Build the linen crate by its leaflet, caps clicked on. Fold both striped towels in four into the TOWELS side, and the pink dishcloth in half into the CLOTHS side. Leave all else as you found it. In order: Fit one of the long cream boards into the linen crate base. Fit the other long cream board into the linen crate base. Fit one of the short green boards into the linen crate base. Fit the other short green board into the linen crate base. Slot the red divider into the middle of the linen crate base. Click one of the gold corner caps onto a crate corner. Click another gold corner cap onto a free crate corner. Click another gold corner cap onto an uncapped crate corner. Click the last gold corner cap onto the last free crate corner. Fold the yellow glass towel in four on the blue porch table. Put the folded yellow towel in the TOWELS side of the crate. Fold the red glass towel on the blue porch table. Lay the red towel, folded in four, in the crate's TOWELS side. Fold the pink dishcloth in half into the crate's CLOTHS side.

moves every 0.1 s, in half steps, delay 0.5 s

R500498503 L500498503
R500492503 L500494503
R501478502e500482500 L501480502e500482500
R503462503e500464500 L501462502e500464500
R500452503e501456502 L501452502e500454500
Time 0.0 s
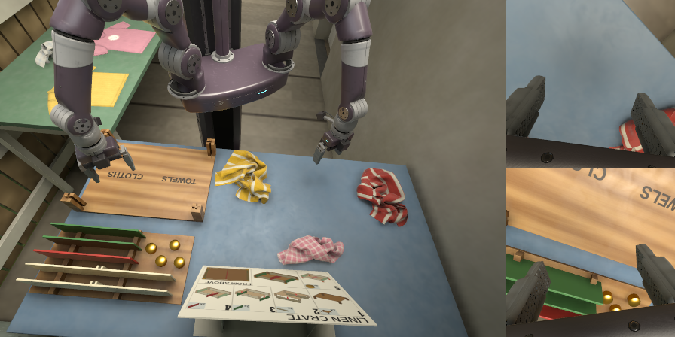C556 R400663347500600499588500547094e423552385 L579674382500600500588500547094e559560417

R500450503e503456503 L501450504e500454503
R501454504e500458500 L501456504e500458503
R501464504e497462497 L500466503e500466497
R501478502e496474493 L500478500e503476495
hold
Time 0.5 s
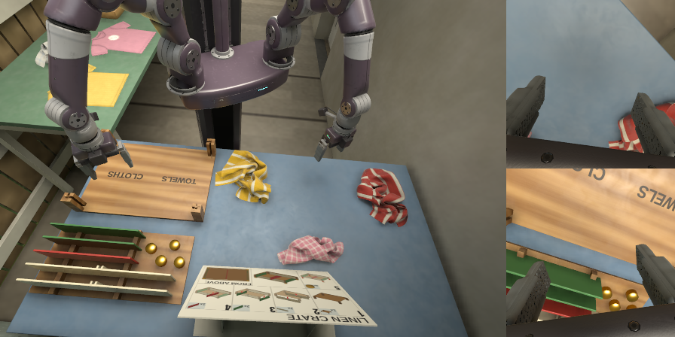C556 R400656347500600499588500547094e423546386 L579666382500600500588500547094e559553417

hold
hold
hold
hold
R500498503 B501496500
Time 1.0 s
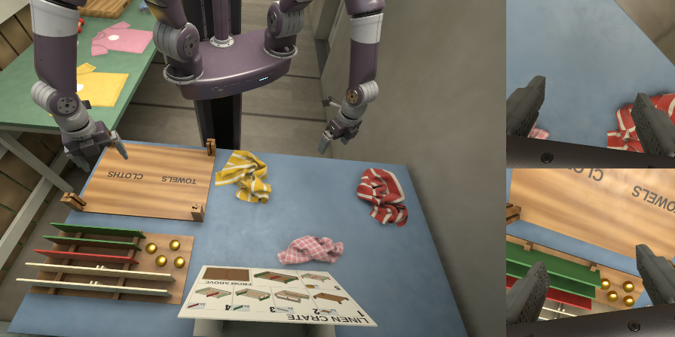C556 R400648347500600500588500547094e423537385 L579659382500600500588500547094e559545417

B504485500
B509470500
B513457500
B514452500
B513453500
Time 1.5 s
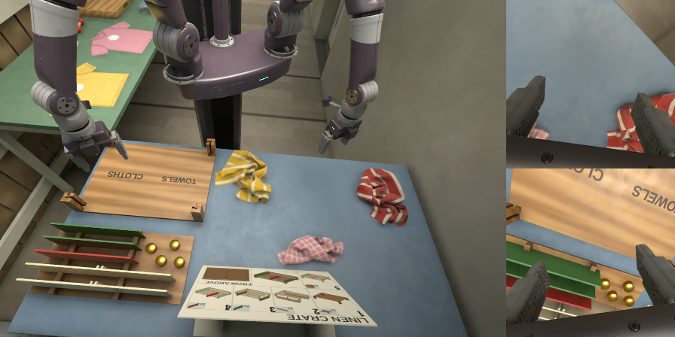C556 R400648347500600499588500547094e423538385 L579659382500600500588500547094e558545416

B511460500
B508473500
hold
hold
hold
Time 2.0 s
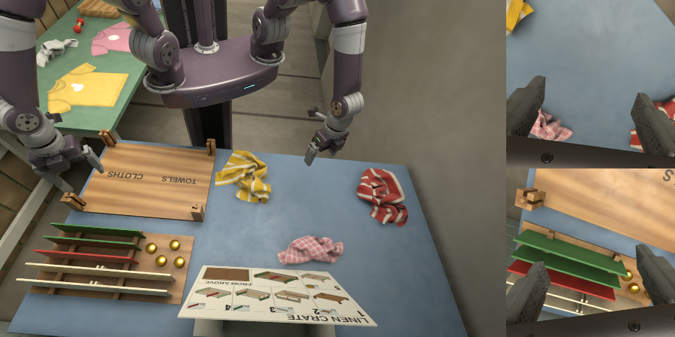C556 R383649330500600500588500547094e406538369 L561659364500600501588499547094e542545400

L500498503
hold
hold
hold
hold
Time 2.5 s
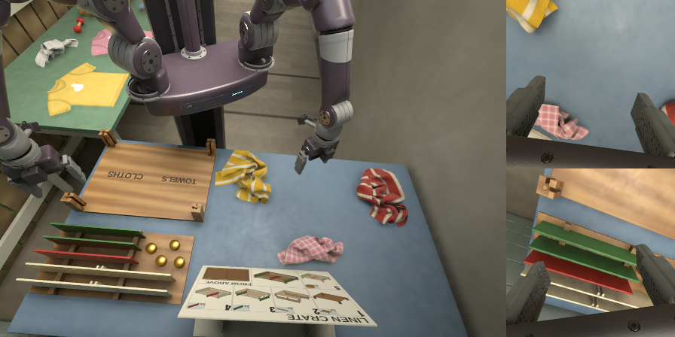C556 R379647327500600499588501547094e401537364 L558659361500600500588500547094e537545396

hold
hold
R508504488500494500460
R516512470500486500460
R526518453500478500460
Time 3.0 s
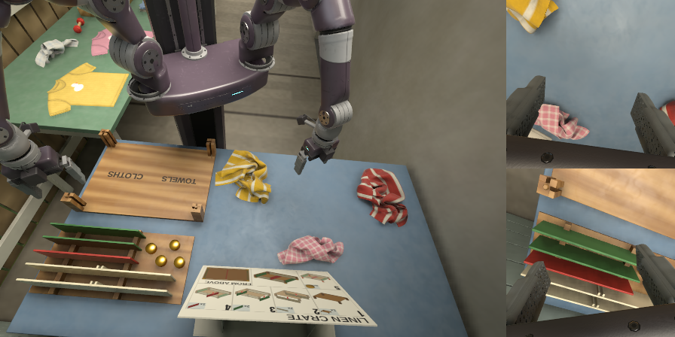C556 R378648326500600500588500547094e401537364 L557659360500600501588500547094e537545396

R532520443500472500473
R534522438500470500500
R535522440497470500500
R535522440497470500500
R534522438499470498500
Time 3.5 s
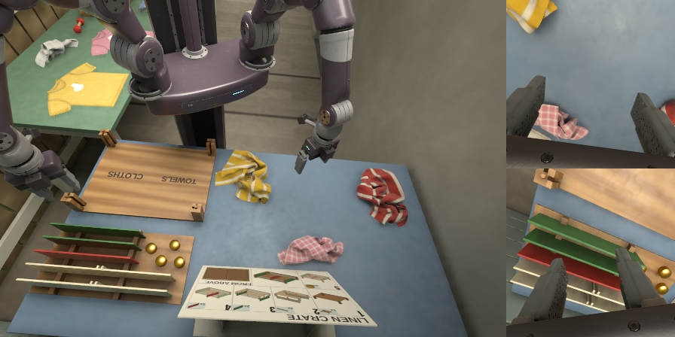C556 R382651319500600500583500556040e402540359 L557659360500600500588500547094e537545396

R534522438499472498500
R534522438497472500500
R535522440498470501500
R534522438498470501500
R531526441499470498500
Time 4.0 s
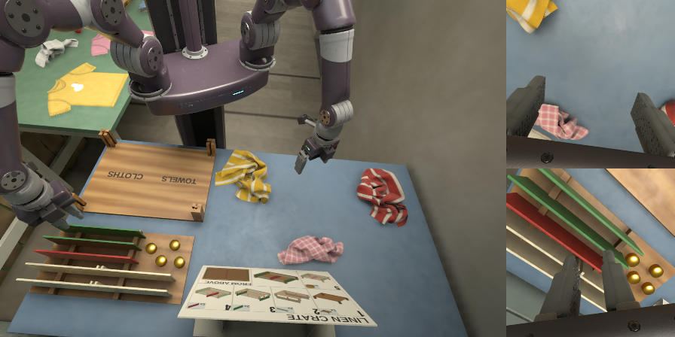C556 R391658302500600500564500577026e406550346 L557659361500600500588500547094e537545396

R529530445499470498500
R522540452497470500500
R518548457497470500500
R512556463497470500500
R509560468497472500500
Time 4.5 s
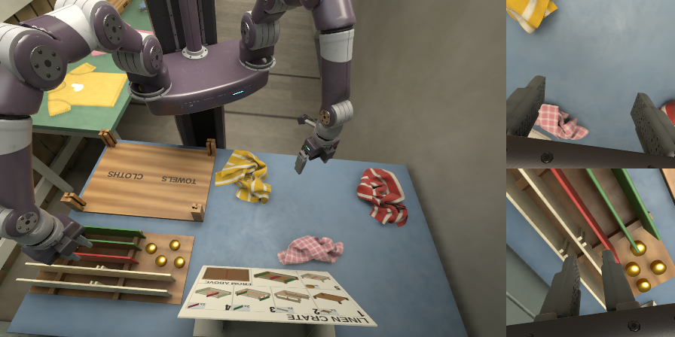C556 R400665284500600501540499592026e411562335 L557659360500600500588500547094e537545396

R506548476497478500500
R502534485498484501500
R500516494
R501502502499498498500
hold
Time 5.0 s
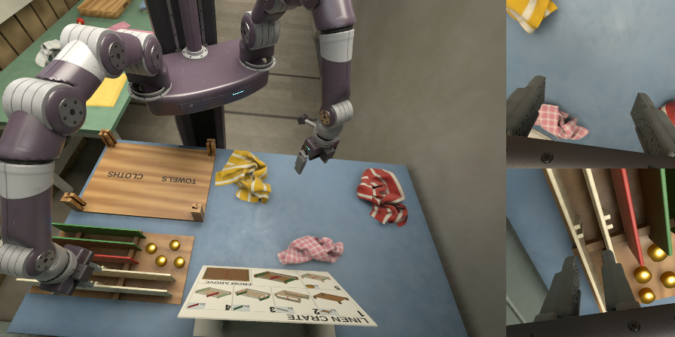C556 R405679272500600500513500599026e413581327 L557659360500600500588500547094e537545396

hold
hold
hold
R500496503
R501494504
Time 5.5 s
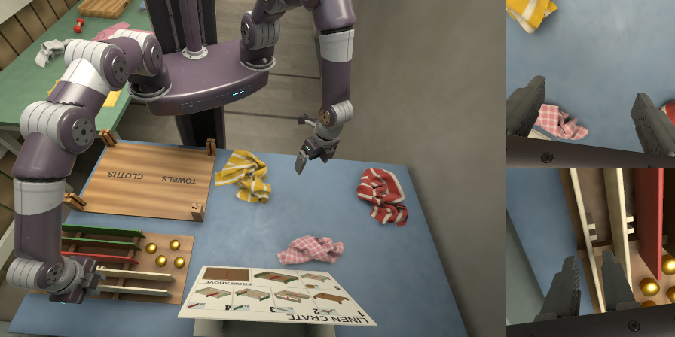C556 R406684270500600500505500600026e413587326 L557659361500600500588500547094e537545396

hold
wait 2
R500508503
R503520503
R503532503
R503540503
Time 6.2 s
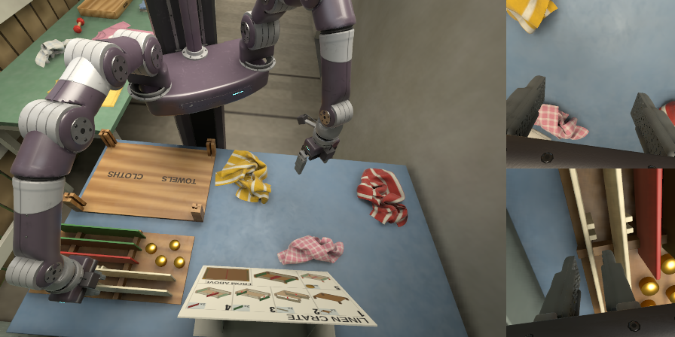C556 R406684270500600500505500600026e413586326 L557659360500600500588500547094e537545396

R504544505
R504542505
R503532503498500501500
R503520503
R503508503
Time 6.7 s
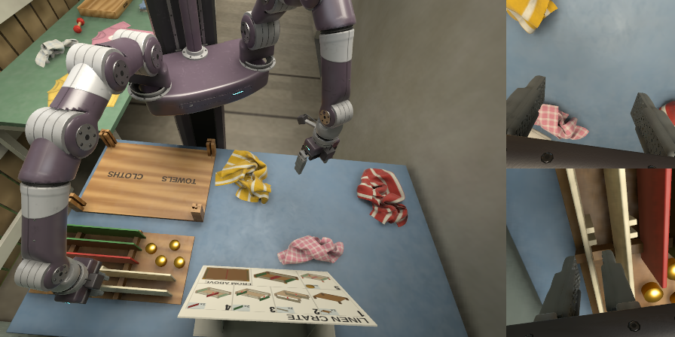C556 R406691270500600500505500600026e413593325 L557659360500600500588500547094e537545396

hold
hold
R500496503500500500474
hold
hold
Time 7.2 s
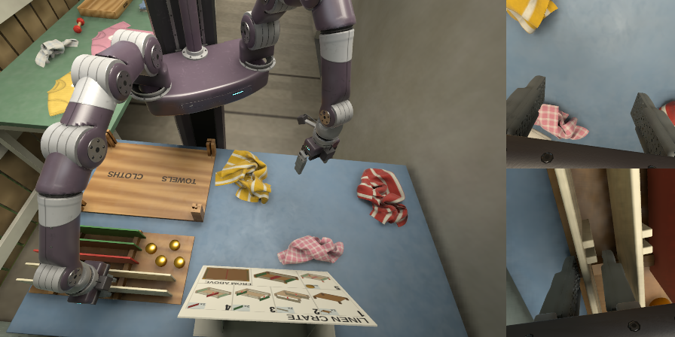C556 R406699270500600500505500600026e414600325 L557659360500600500588500547094e537545396

hold
hold
hold
hold
hold
hold
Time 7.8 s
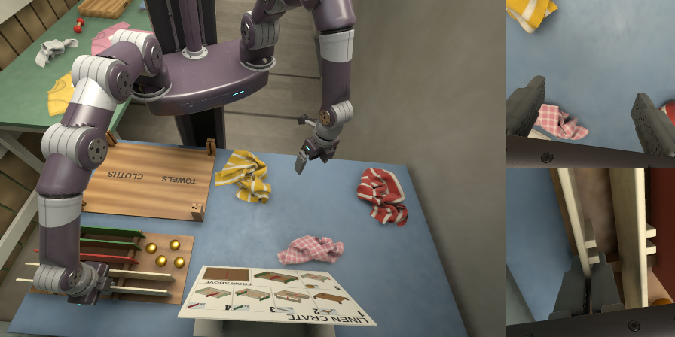C556 R406699269500600499505501600010e414600325 L557659360500600500588500547094e537545396

R501498507
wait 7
R501480507
R502458506
R501434504
R501422504
R500418503
R501420502
R502420509
R503428521
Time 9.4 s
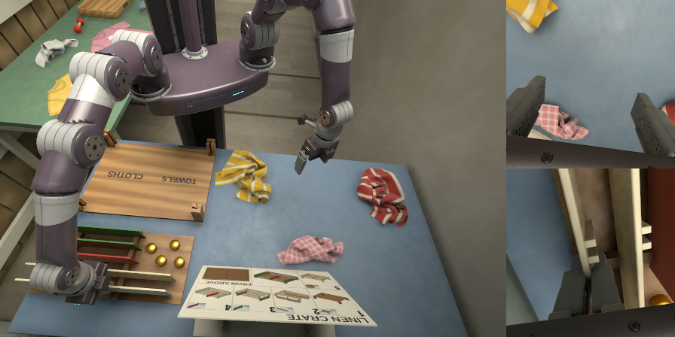C556 R406693269500600499505501600010e414592326 L557659360500600501588500547094e537545396

R508452546
R513478569503500500500
R513492579
R513496579
R513496579
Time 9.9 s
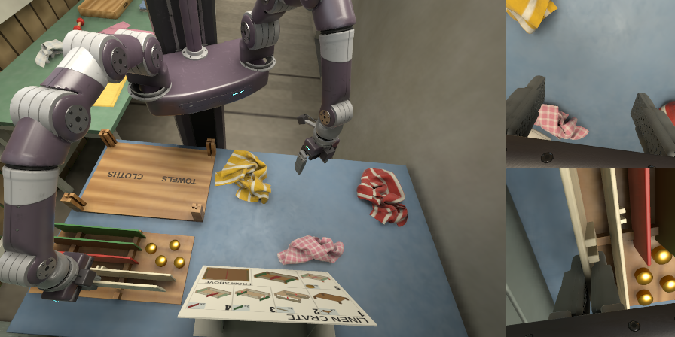C556 R407672271500600499506501600010e414574329 L557659360500600501588500547094e537545396

R512496580
R513496582
R515498580
R513498579
R513496579
